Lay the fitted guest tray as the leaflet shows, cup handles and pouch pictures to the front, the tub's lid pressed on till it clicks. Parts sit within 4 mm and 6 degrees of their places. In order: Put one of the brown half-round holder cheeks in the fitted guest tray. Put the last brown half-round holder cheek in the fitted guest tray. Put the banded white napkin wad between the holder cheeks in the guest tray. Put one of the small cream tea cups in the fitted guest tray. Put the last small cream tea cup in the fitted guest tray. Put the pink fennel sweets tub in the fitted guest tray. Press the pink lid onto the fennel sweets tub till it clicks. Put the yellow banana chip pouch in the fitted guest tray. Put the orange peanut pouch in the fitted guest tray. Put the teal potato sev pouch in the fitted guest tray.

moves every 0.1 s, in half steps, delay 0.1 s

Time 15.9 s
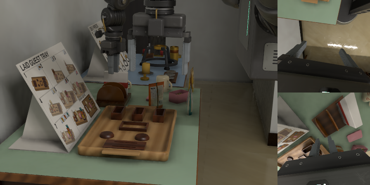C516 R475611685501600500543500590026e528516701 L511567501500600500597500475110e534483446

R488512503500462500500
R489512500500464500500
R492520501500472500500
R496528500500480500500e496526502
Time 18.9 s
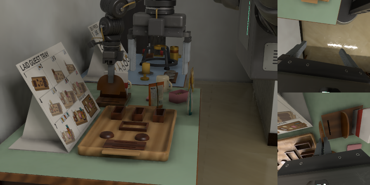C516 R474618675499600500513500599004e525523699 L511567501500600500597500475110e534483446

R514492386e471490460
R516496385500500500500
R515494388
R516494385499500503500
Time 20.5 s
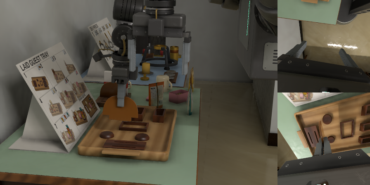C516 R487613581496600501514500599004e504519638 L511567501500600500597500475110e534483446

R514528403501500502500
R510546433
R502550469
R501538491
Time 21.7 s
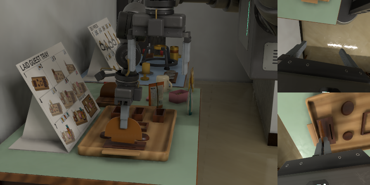C516 R490623564495600501514500599004e505528617 L510567501500600500597500475110e534483446

R500504500500502500500
R500508500
R500512500
R500512500
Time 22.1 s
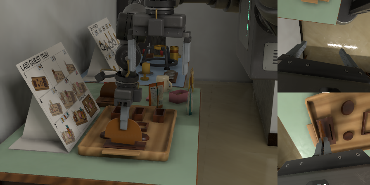C516 R490625564495600501515500599004e505529617 L511567501500600500597500475110e534483446

R500510500
R500506500
R499504498
R501504497
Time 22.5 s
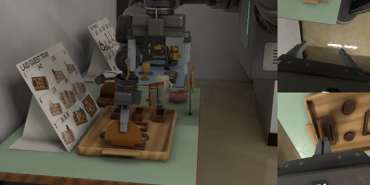C516 R490626564496600501515500599004e505530616 L511567501500600500597500475110e534483446

R502504495
R502502495
R504500498499500498500
R504500500497500497500
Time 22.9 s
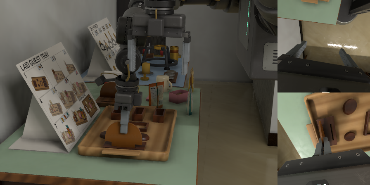C516 R490627563496600502515499599004e505531615 L510567501500600500597500475110e534483446

R503502501498500494500
R499506503498500494500
R498508501500500494500
R496508502
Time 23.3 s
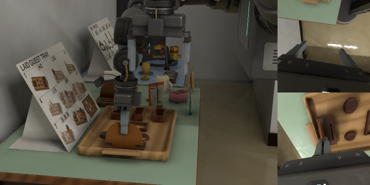C516 R490628563499600500514500599004e505532616 L510567501500600500597500475110e534483446

R498508501
R498508501
R498508501
R498508501
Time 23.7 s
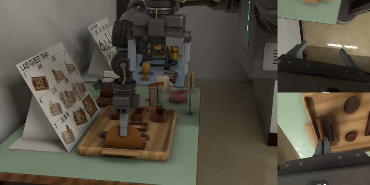C516 R490630563500600500514500599004e505533616 L511567501500600500597500475110e534483446

hold
hold
R498504501500500500516
hold
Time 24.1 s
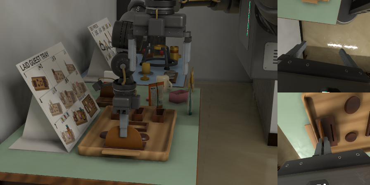C516 R490630563500600500515500599004e505534615 L511567501500600500597500475110e534483446

hold
hold
hold
hold
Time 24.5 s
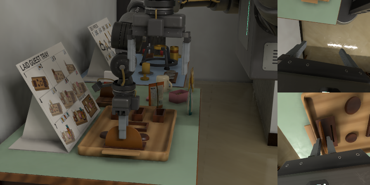C516 R489631563500600500515500599020e505534615 L511567501500600500597500475110e534483446

hold
R500472500
R500446504500500500506
R498434522e496444528
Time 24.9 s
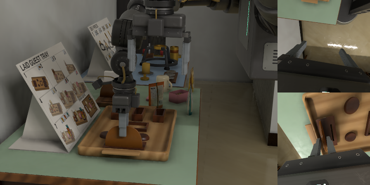C516 R489627563500600500515500599020e505533616 L510567501500600500597500475110e534483446

R497442545
R492464575
R489486600
R490498612
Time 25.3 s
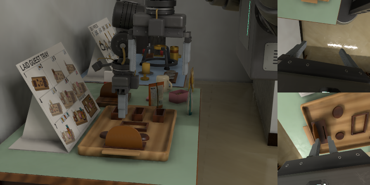C516 R488617574500600500515500599026e504523625 L511567501500600500597500475110e534483446

R490498612
R489496610
R489496610
R489496610e518486596
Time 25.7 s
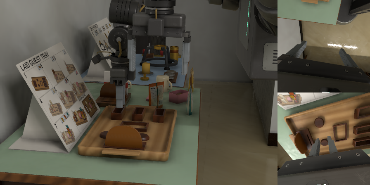C516 R486617597500600500515500599026e504522647 L511567501500600500597500475110e534483446

R490498612e523484592
R490498612
R490498612
R489496610
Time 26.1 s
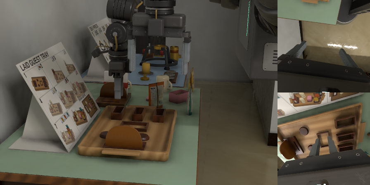C516 R483616621500600500515500599026e508519667 L511567501500600500597500475110e534483446

R489496610
R490498612
R491498610
R490496612e541490563
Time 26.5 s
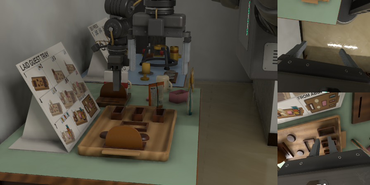C516 R481616644500600500514500599026e515518683 L511567501500600500597500475110e534483446

R489496610500498500500e536492552
R489496610e538494549
R489498610e535498544
R489498610e534506542
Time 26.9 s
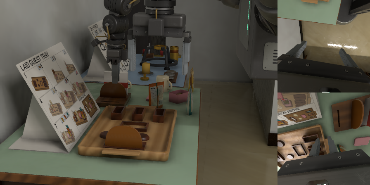C516 R478615667500600500514500599026e523517695 L511567501500600500597500475110e534483446

R489496610e531516539
R490498612
R489500606
R491512584
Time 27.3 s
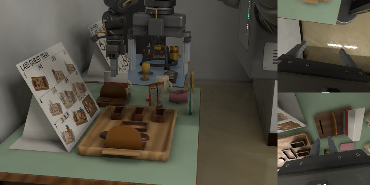C516 R476614690500600499514501599026e530519703 L511567501500600500597500475110e534483446

R493522552
R497518525e502522506
R498508512e502516504
Re501510502
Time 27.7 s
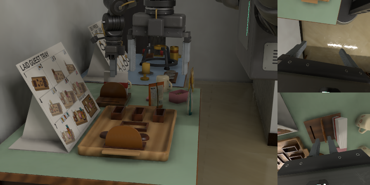C516 R475618700500600500514500599026e531523705 L510567501500600500597500475110e534483446

hold
hold
hold
R499520498
R499540498
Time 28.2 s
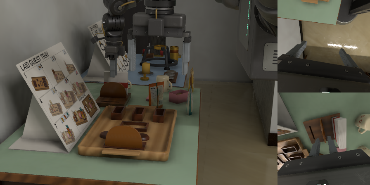C516 R475618700500600500514500599026e531524705 L511567501500600500597500475110e534483446

R500550500500502500500
R501550502
R500546500
R500538500501500502474
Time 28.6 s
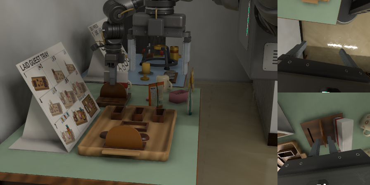C516 R475627700500600500514500599026e529530704 L510567501500600500597500475110e534483446

R500522500
R502510499500500500500
R500502500
hold
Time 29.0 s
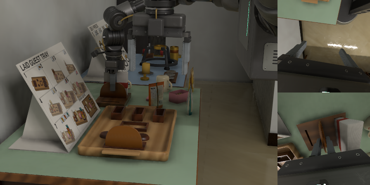C516 R475632700500600500514500599010e529533704 L511567501500600500597500475110e534483446

hold
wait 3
R500484500
R501464497
R503440486
